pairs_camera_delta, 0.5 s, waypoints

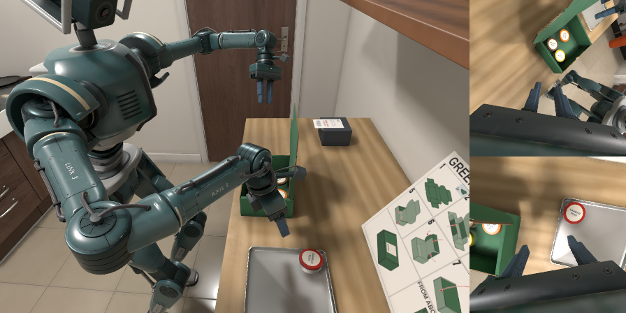R 106 157 687, 33 72 61, 30 53 -79, 76. L 110 -205 991, 0 99 11, -85 5 -53, 26. Base. Camera 1417, -6 -82 -57

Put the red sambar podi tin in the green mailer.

R: position x=+64 y=+51 z=-44 rotation rx=-1.1 ry=-4.7 rz=-2.6 | L: position x=+0 y=+0 z=+0 rotation rx=+0.3 ry=+0.0 rz=-0.1 | base forward=+0 left=+0 turn_left=+0.0
